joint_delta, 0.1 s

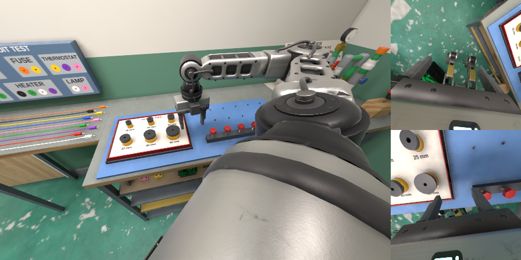R joints 70 88 -73 126 -93 88 -106, 321 -357 864, 0 0 -100, -58 -82 0, 71. L joints 116 40 -86 111 116 -102 74, 361 136 1057, 0 0 -100, 0 -100 0, 110. Torso joints 338. Base. Head -53 46. Camera 88 -65 1212, 42 -56 -72, -80 -60 0

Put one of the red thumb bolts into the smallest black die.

R486597497545516469455500 B500500500 E500500
